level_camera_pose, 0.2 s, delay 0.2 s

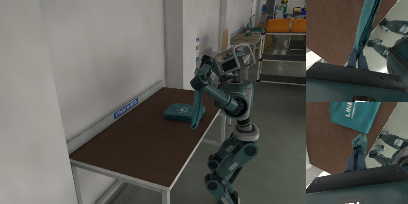R 346 657 2030, -25 97 3, 96 24 13, 7. L 322 654 1820, -25 97 2, 97 25 -7, 7. Base. Camera 1829, -2 37 93, 100 5 0
R586664758475597503596524513007 L581663705475597502597525493007 B500500500

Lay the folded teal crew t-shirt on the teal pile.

R586664757475597503596524513005 L580663705475597502597525492005 B492463446
